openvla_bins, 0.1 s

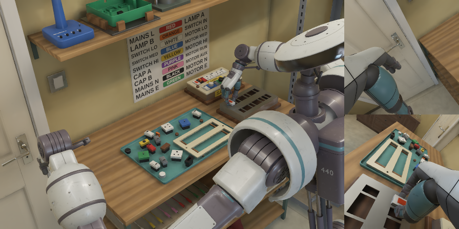R 299 -70 2152, 6 83 56, -79 38 -48, 9, tips 22 37 153, 24 77 155, 9 56 79. L -386 218 1422, 5 83 56, 65 40 -65, 119, tips 21 14 152, 30 -130 154, 6 -130 154. Base. Camera 1249, -5 -83 -56

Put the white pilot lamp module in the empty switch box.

127 127 128 128 128 128 20 128 128 128 128 128 128 128 128 128 128 128 128 128 128 128 255 128 128 128 128 128 128 128 128 128 128 128 128
